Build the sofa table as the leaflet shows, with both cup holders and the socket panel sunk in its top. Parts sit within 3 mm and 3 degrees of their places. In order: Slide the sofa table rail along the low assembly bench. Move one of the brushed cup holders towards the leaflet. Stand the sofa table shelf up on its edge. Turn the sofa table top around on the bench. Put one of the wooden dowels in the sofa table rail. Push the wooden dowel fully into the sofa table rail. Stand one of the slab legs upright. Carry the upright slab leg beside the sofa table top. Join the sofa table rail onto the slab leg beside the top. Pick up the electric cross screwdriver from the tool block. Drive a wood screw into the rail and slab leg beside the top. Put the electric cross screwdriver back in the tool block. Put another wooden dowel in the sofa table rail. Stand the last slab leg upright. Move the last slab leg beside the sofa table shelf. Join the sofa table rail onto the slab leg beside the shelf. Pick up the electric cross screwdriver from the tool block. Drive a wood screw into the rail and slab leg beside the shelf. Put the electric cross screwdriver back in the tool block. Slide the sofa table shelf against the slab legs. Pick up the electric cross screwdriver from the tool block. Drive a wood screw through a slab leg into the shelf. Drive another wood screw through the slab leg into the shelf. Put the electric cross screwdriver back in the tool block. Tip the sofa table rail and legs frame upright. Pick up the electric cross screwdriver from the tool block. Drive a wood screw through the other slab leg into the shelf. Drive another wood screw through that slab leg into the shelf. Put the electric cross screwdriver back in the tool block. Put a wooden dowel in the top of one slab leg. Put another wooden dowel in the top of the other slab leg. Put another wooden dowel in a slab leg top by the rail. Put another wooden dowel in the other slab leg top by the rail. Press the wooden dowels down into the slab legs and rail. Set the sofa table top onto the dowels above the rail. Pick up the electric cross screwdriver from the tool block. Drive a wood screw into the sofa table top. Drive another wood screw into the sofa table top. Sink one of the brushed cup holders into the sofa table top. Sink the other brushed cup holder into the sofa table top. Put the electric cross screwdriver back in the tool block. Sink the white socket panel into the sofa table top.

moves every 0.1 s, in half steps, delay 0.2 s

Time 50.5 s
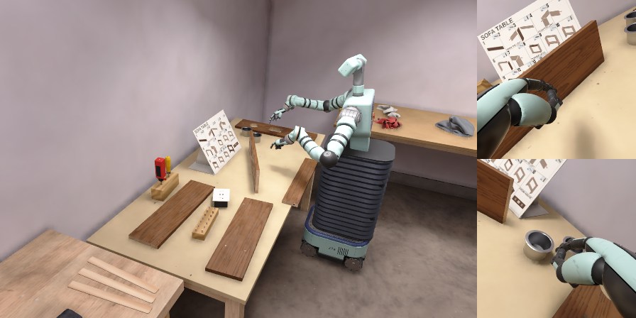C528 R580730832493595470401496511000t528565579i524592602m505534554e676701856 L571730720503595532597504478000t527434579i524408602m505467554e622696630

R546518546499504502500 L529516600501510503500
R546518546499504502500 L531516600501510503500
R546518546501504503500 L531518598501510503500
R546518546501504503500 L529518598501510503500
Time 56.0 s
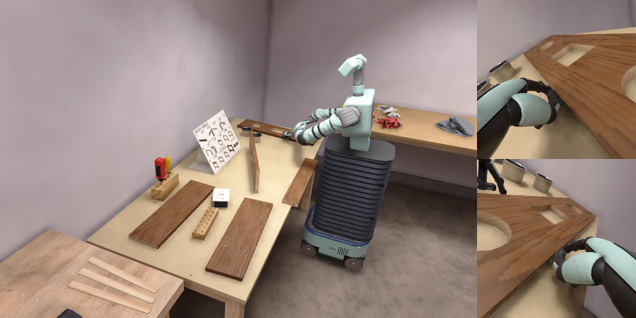C528 R634762865480594474405488530000t528565579i518597600m505534554e732706853 L601762824510594531580511441000t527434579i520409602m505467554e609710723

R531496436499488497500i519491502 L511494493499524496500
R529496436i520494501e525502483 L511492497499524496500i518499498
R525496435i520496499 L515492501499524497500i519500498
R525496435499490497500i518503497 L516492501497526497500
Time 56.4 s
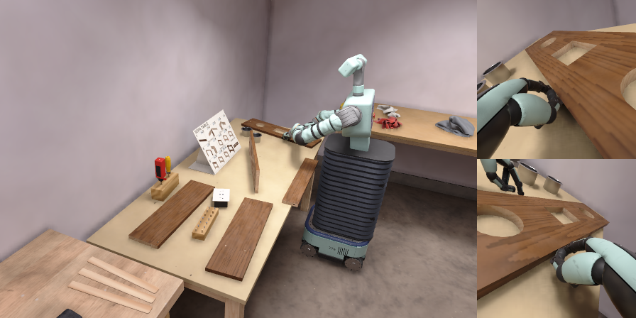C528 R642762855482595474405490530000t528565579i519585604m505534554e741705849 L601762820514595528574509433000t527434579i520407602m505467554e604708719

R525496437497492497500i516510495 L516492503497528497500i519504499
R522496440497494497500i511514496 L518492504499528497500i517506500
R519494441499494497500i509518495 L519490506499528497500i514511502
R519492441499496497500i507520495 L518490508499528497500
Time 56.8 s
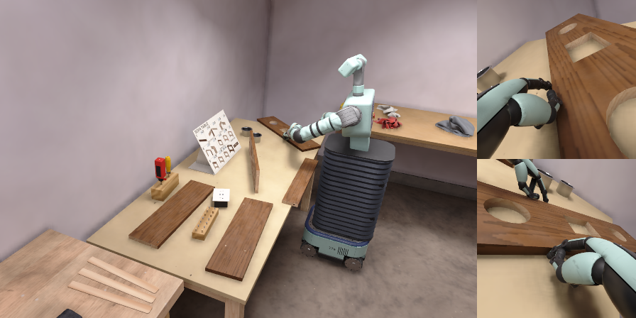C528 R649762843485595472404492527000t528565580i532572605m505534554e749706843 L601762820519595524565506424000t527434579i526399598m505467554e601704719

R517494442499498497500i505520494 L524490512499528497500i512513504
R514494444499498497500i504523493 L529490516499530497500i510513504e493462534
R506492449499498497500i502525492 L529490522499528497500i510514504
R496494454499498497500i502525492 L527490528498526499500i509514504
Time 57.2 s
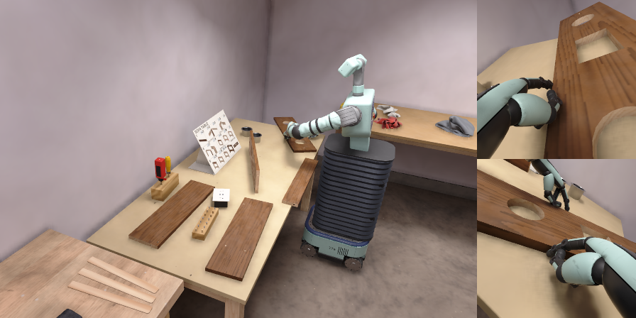C528 R653762831487595472403495525000t528565580i533575605m505534554e754708837 L603762822525595518552502415000t527434579i528400598m505467554e599699722

R488496465i502527490 L522492528498522499500i509515505
R483494474i501527490 L519492525500518500500i508516505
R482494484i499526489 L517492518
R482494492i498526488 L515494511i507517505
